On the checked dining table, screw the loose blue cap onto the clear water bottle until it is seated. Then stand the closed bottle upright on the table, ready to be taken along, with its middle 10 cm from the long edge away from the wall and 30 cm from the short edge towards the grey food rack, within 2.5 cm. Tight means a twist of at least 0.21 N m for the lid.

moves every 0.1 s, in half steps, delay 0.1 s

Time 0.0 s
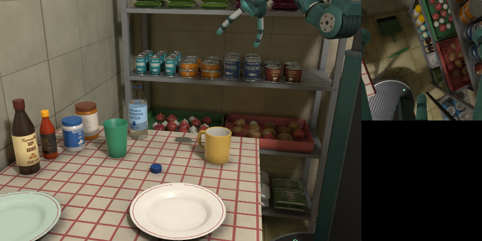C522 R552540576464581547581503558148t500416653i573542653m427542653e613525507

hold
R491500492502498501500t500506500i495497500m505497500
R479502482504494505500t500512500i490494500m510494500
R460506465506488509500t500511500i490494500m510494500
R444508450508484510500t500502501i496498501m504498501
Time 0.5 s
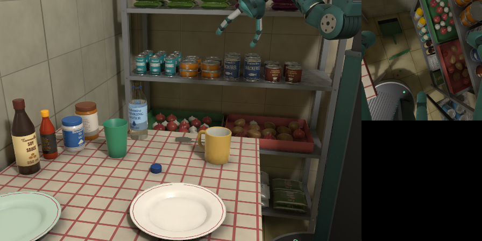C522 R549540573461579547580504560133t500425653i565537653m435537653e613526506

R433510441511480512500t500496500i500500499m500500499
R426512437512478515500t500499499i499500499m501500499
R425512436512478515500t500503499
R424510433512478515500t500503500i497498501m503498501
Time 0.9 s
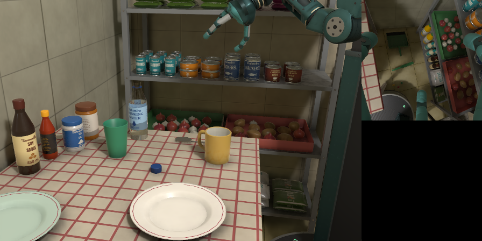C522 R535542561447571546570505571129t500425653i562536652m438536652e613527499

R423510435512478515500t500509501i489494502m511494502
R423512435512478515500t500502500i501500500m499500500
R423512435512478515500
R425510436512478515500
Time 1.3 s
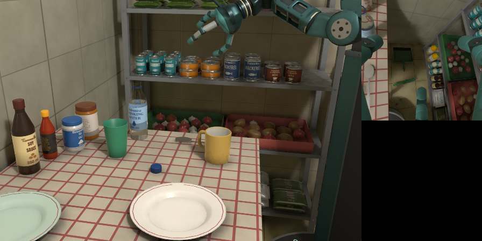C522 R518544547434561543557505582119t500431653i558533653m442533653e614528494

R423510435511478516500
R423512435511476516500t500499500
R428510438510478514500
R434510444511480512500
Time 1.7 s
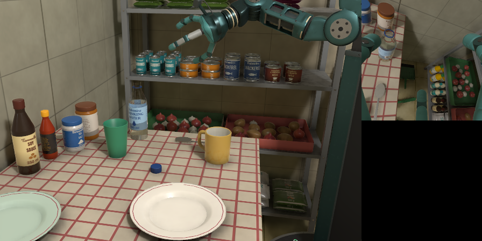C522 R502546533421550536543503590126t500429653i562536653m438536653e611527493

R445508456508484510500
R461504468505488508500
R480502483504494505500
hold
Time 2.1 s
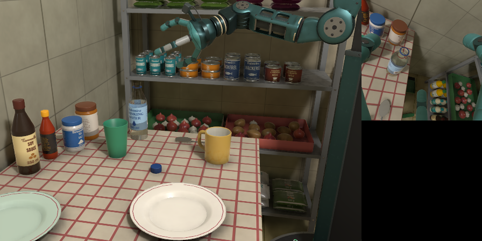C522 R491547524415543531534500594126t500429653i562536653m438536653e606527494

R501500498500498500500
hold
hold
hold
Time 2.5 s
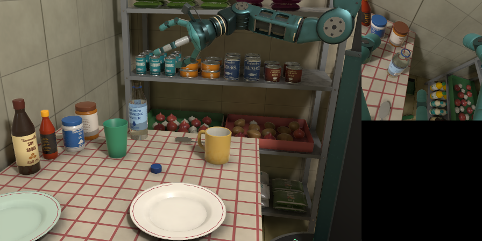C522 R491548524415542530533500594126t500429653i562536653m438536653e605526494

R500504500
R500512500e500512500
R500526500e500528500
R500538500e500540500
R500548500e500544500
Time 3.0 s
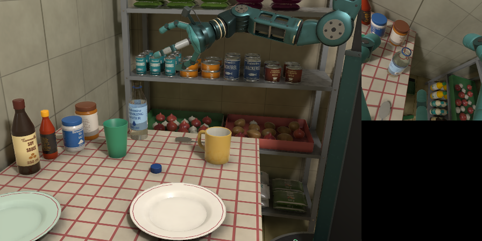C522 R491550524415542530533500594126t500429653i562536653m438536653e605529494

R500554500e500544500
R500550500e500544500
R500546500e500544500
R500544500e500544500
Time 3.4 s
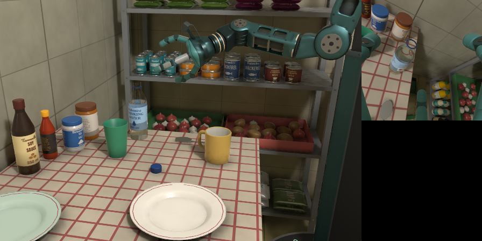C522 R491561524415542530533500594126t500429653i562536653m438536653e605538494

R500544500e500544500
R500542500e500544500
R500542500e500544500
R500542500e500544500
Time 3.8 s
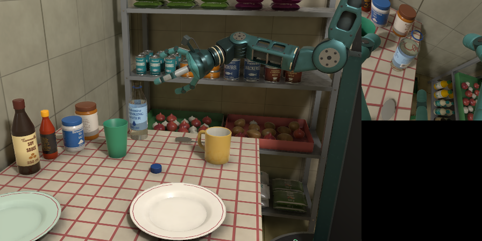C522 R491570524415542530533500594126t500429653i562536653m438536653e605547494

R500542500e500544500
R500542500e500544500
R500542500e500544500
R500542500e500544500
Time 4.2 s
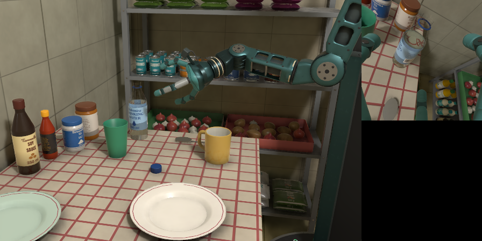C522 R491581524415542530533500594126t500429653i562536653m438536653e605559494

R500540500e500544500
R500528500e500540500
R500514500e500524500
hold
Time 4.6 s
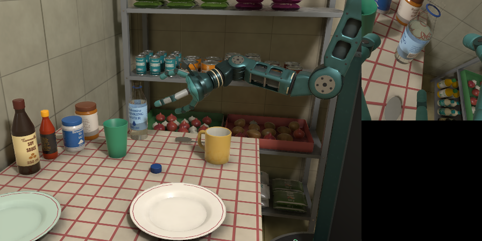C522 R491587524415542530533500594126t500429653i562536653m438536653e605566494

hold
hold
hold
R482510505501500506500t500504500i497498500m503498500
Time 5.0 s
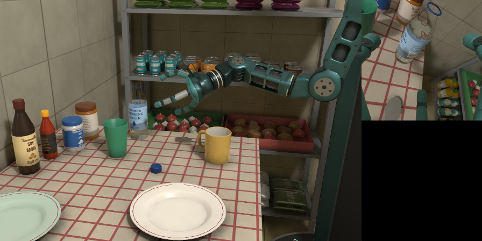C522 R491588524415542530533500594126t500429653i562536653m438536653e605567494

R461520513504500512500t500505500i496498500m504498500
R440528519505500518500t500505500i496498500m504498500
R430532524507500519500i496497500m504497500
R431534523507500519500i496497500m504497500
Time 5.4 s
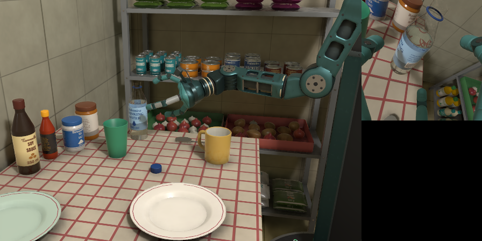C522 R482592527411533531533500594117t500434653i558534652m442533652e600565497

R439530521506500516500t500501500i496497500m504497500
R453526518504500512500t500502500i495497500m504497500
R465518514504500509500t500503500i495497500m505497500
R481512507t500504500i495497500m505497500
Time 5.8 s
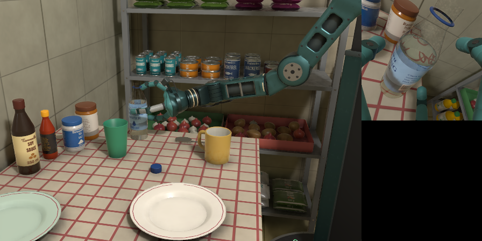C522 R470597531408522532533500594107t500436653i552530652m447530652e585558503

Rt500504500i495497500m505497500
Rt500504500i495497500m505497500
Rt500504500i496497500m505497500
Rt500504500i496497500m504497500
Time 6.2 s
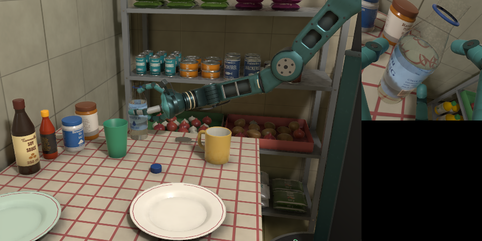C522 R468598532408521532533500594095t500441653i547527652m453527652e580555505

Rt500504500i496497500m504497500
Rt500504500i496497500m504497500
Rt500504500i496498500m504497500
Rt500505500i496498500m504498500
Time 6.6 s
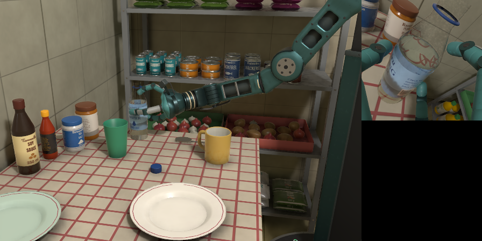C522 R468598532408521532533500594084t500446653i542524652m458524652e580555505

Rt500505500i496498500m504498500
Rt500501500i496498500m504498500
Rt500499500i496498500m499500500
Ri496498500m499500500
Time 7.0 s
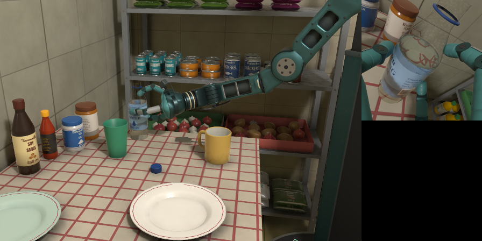C522 R468598532408521532533500594077t500448653i537522652m461523653e580555505

Ri496498500
Ri496498500
Ri496498500
Ri496498500
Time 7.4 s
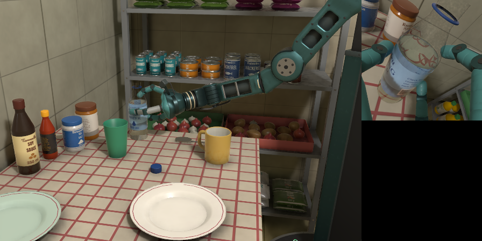C522 R468598532408521532533500594075t500447653i533519652m460523652e580555505

Ri496497500
Rt500504500i496498499m504497500
Rt500510499i490494497m512493498
R500500500t500516498i484491494m518490496
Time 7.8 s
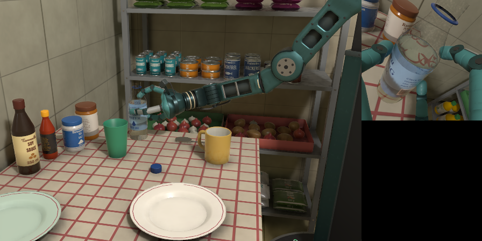C522 R468598532408521532533500594071t500447653i531518653m462522652e580555505

R500498500t500517497i483490493m516491495
R501484498m512493497
R503470495i486491494m510494497
R510454485t500516498i488492495m507495498
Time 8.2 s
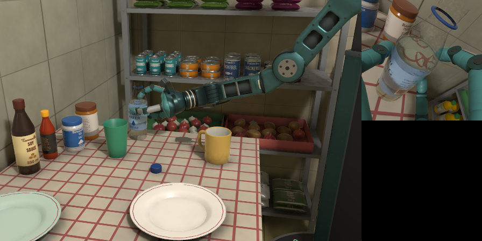C522 R468597531408522532533500594062t500448652i527515651m470517651e581556505

R519448474i489491496m505496498
R522456469i489491496m505496498
R516470475i490490496m505495499
R509486486i490490496m505495499
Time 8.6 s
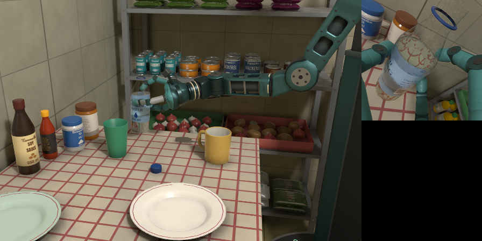C522 R472588526408522532533500594062t500448652i527515651m470517651e589561500

R502494497i490489496m504495499
Ri491489496m504494498
Ri491488495m504494498
Ri491488495m504494498
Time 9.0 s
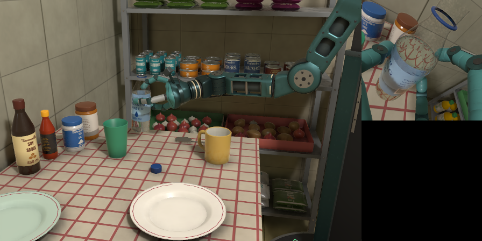C522 R472587526408521532533500594062t500448652i527515651m470517651e591562499

Ri492487495m504493498
R505496492i492487495m503493498
R514492478500498500500i492487496m503493499
R530488457i492487496m502493499
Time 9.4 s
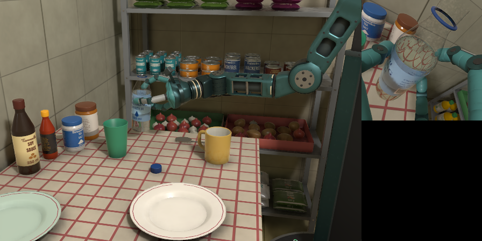C522 R473587524408521532533500594061t500448652i526515651m470517651e592562498

R542484437499496497500i493486496m502493499
R552480422499496497500i493486496m502493499
R555478417501494498500i493486496m501493499
R556480415501494498500i493486496m501493499
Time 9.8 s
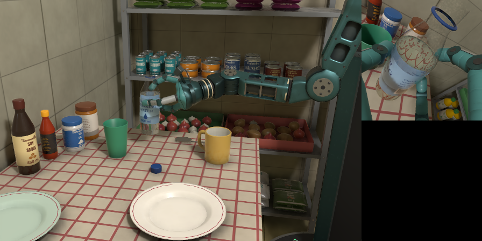C522 R482584511407523530531499595062t500448652i526515651m470517651e602566492

R556482415499494497500i493486496m501493499
R557486413499494497500i493486496m501493499
R557490413501494498500i493486496m500493499
R557492413501494498500i493486496m500492499
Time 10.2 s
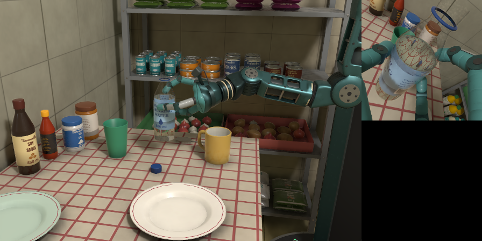C522 R494581493407526526526498596062t500448652i526515651m470517651e616569487

R557496413499494497500i493486496m500492499
R556500415499494497500i493486496m500492499
R555506417499494497500i493486496m499492499
R547522430i493486496m499492499
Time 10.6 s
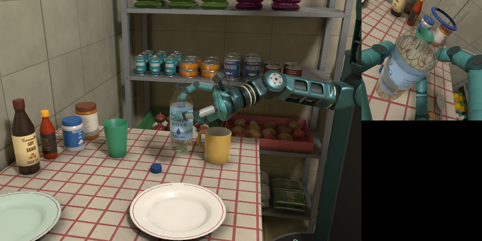C522 R506581475407527523523497597062t500448652i526515651m470517651e628569486

R533546448500496500500i493487496m499491499
R519560470i493487495m499491499
R508560488i493487495m499491499
R502550497i493487495m498491499
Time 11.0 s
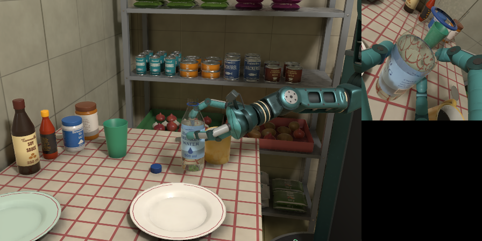C522 R512591465406528521521497598062t500448652i526515651m470517651e633568489

R500536500i493487496m498491499
R502522501i493487496m498491499
Rt501517497i493487496m498491499
R502504501499500497500i493487496m498491500
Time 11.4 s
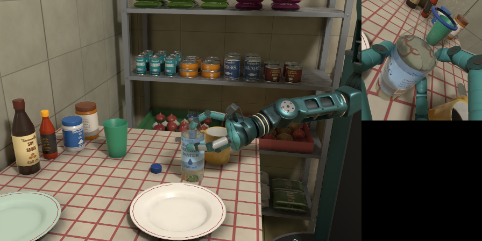C522 R512597465406527521521497598062t500448652i527515651m470517651e632568489

R500504500t501516498i493487496m498491500
Rt501516498i492487496m498491500
Rt501516498i492487496m498491500
Rt501513499i493492498m498497501
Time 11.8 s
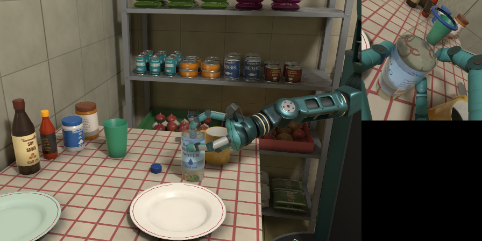C522 R512597465406528521521497598062t500448652i527515651m470517651e632568489

Rt501504502i506499503m489502503
Rt500485504i523510506m471513505
Rt500474501i537521503m466519502
R499502502t500472498i535520499m468518498
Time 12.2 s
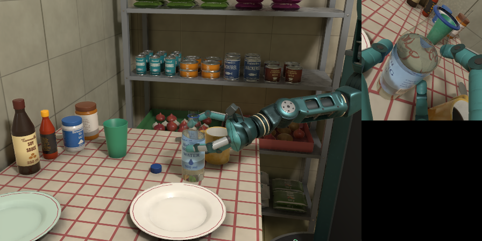C522 R512598465406528521521497598105t500434656i547527657m446531656e632568489

Rt500483497i524514496m481511496
Rt500492498i513508496
Rt500499500
Rt500499500
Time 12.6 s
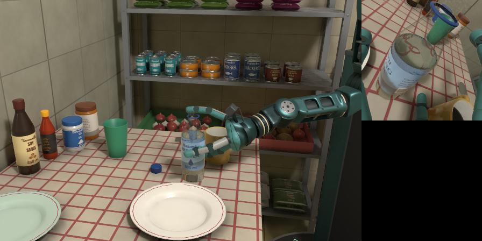C522 R512598465406528521521497598148t500417653i571541653m428541653e632568489

Rt500499500
hold
hold
hold
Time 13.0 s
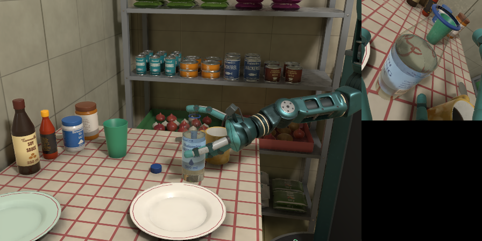C522 R512598465406529521521497598148t500415653i573542653m428542653e632568489

hold
hold
hold
hold
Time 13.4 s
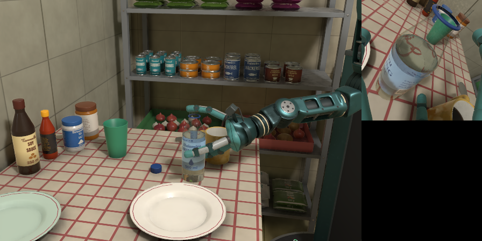C522 R512598465406529521521497598148t500415653i573542653m428542653e632568489

R504480498504498505500t500504500i497498500m503498500
R506458494510496514500t500510500i492495500m508495500
R512432493518494521500t500511500i490494500m510494500
R513412494526494526500t500509499i491495499m509495499
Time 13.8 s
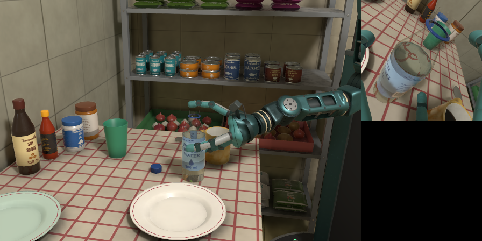C522 R513592464404522520519493598137t500423653i566538653m434538653e633568489

R509398496533496530500t500507500i491495500m509495500
R502396504535500531500t500506500i490494500m510494500
R484400518523508527500t500506500i490494500m510494500
R461410532508516521500t500507500i490494500m510494500
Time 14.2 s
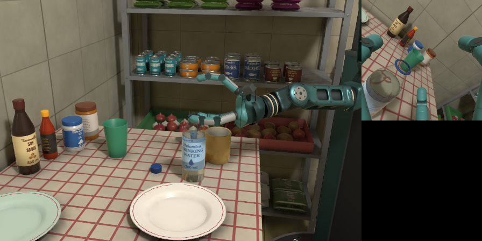C522 R514571465402497521521475595112t500433653i554531653m446531653e637568491

R437428540486522515500t500507500i490494500m510494500
R417452545465522506500t500508500i490494500m510494500
R406482540446520492500t500508500i490494500m510494500
R401510532435518480500t500509500i490494500m510494500
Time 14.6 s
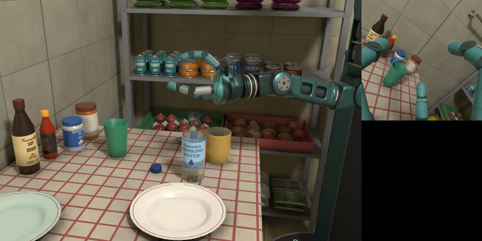C522 R500557473407494536536491593087t500442653i542524653m458524653e625569487

R406536521427520470500t500509500i496497500m504497500
R418554514425520462500t500510500i495497500m505497500
R433570505427522454500t500512500
R449582498432524447500t500504499i494497499m506497499
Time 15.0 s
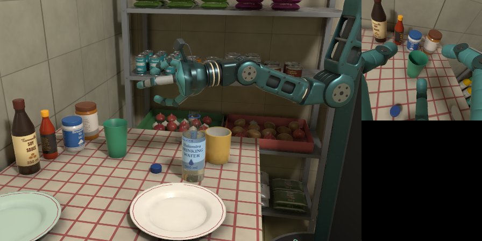C522 R481566478416535542552527581067t500454653i535520653m466520653e604567482

R467590493435524442500t500514496i480488493m520489493
R481594488440524438500t500504500i499500500m499500500
R499600483446524435500t500510499i493496498m507496498
R513600483451524436500t500497502i510506503m490506503
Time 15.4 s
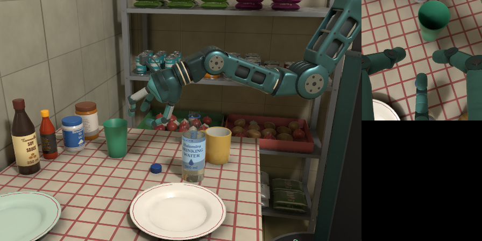C522 R476587476448581528577530556046t500465651i525514650m475515651e585560480

R525594483457520437500
R530584483463516443500
R527562487473510457500t500498500
R523540491482506472500
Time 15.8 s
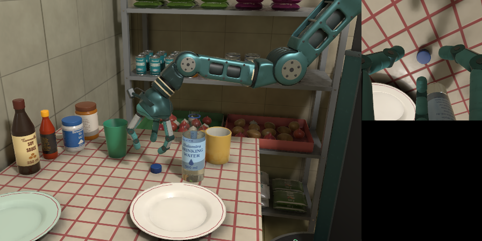C522 R482607472491599505592506538058t500463653i532519652m468519652e571551481

R513518494491504487500
R506506499498502496500
hold
hold
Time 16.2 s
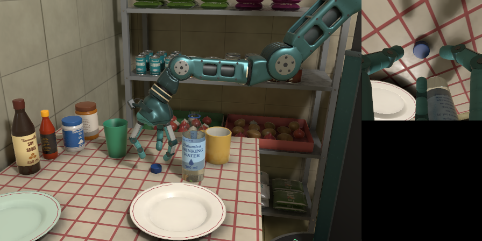C522 R485610471500600500593500536059t500462652i533519652m467519653e567548482

R498514499t500503500i498499500m503499500
R499530497t500505500i496497500m504497500
R501540498t500505500
R500542500t500505500i496498500m504497500
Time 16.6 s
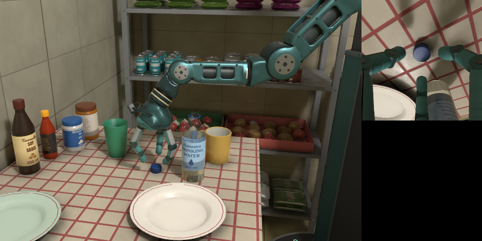C522 R485614470500600500593500536052t500466652i530517652m470517652e567548482

R500538500t500505500i496498500m504497500
R500528500t500505500i496498500m504497500
R502516501t500505500i496498500m504497500
Rt500505500i496498500m504497500
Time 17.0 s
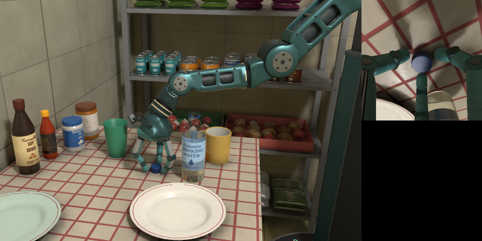C522 R485621471500600500593500536041t500472652i526515652m475515652e565547482

Rt500505500i496498500m504497500
Rt500505500i496498500m504497500
Rt500505500i496498500m504497500
Rt500505500i496498500m505497500
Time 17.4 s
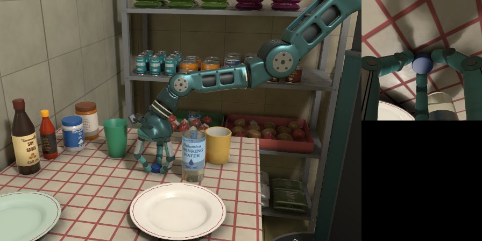C522 R485621471500600500593500536030t500478652i521512652m480512653e565547482

Rt500501500i499499500m501499500
Rt500513494i483490492m517490491
Rt500525485i469482478m531482477
Rt500533478i461477467m540477466
Ri462478468
Rt500530480i463479469
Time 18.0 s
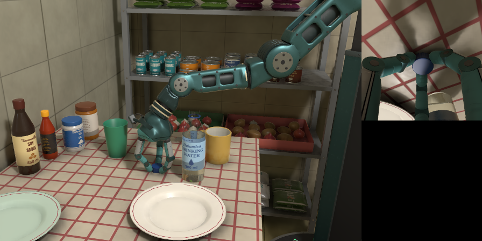C522 R485622471500600500593500536024t500482651i518511651m481511652e565547482

R500498500
R500492500i463479470e497492501
R500480500e497478501
R498466499e497464501
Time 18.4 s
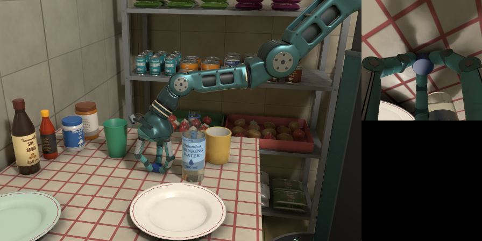C522 R485621471500600500593500536024t500482651i518510651m481511652e565546482

R500454500e500458500
R501444498e503458499
R500444500e503458499
R500452500e500458500
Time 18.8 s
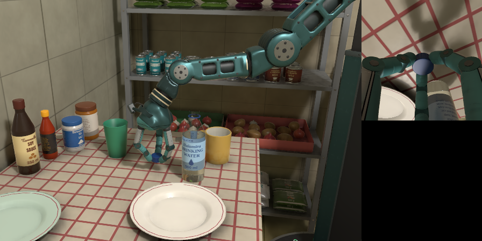C522 R485612471500600500593500536024t500482651i518510651m481511652e565538482

R502460501e499458502
R500458500e500456500
R500456500e500456500
R500456500e498456499
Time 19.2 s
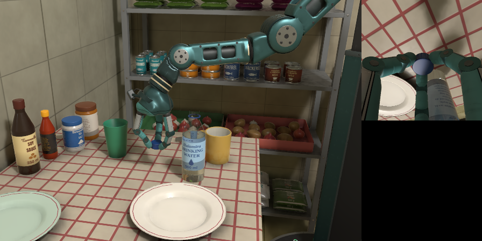C522 R485602471500600500593500536024t500482651i518510651m481511652e566529482

R501458498e500456500
R500456500e500456500
R500456500e500456500
R500460500e497456501
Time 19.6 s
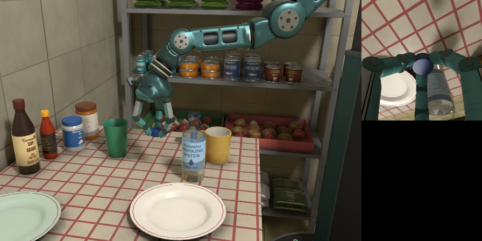C522 R485593471500600500593500536024t500482651i518510651m481511652e565520482

R500468500e496454500
R500480500t500530481i462480470e496464500
Ri462480470
Ri462480470
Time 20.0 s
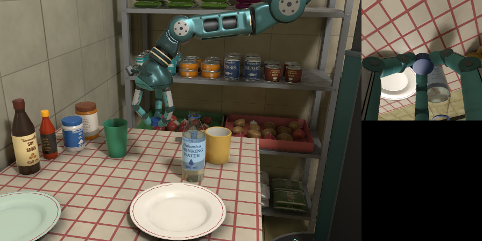C522 R485586471500600500593500536024t500482651i518510651m481511652e565511482

Ri462480470m540477466
Ri462480470
Ri462480470
R501496498502494501500i462480470
R501492498506480502500i462480470
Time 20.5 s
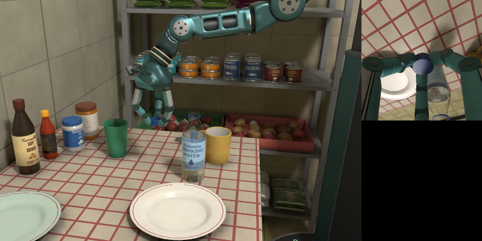C522 R485586471500600500593500536024t500482651i518510651m481511652e565511482

R502488497514460504500i462480470
R502482497519440507500i462480470
R505478496525428509500i462480470
R505474496527422510500i462480470
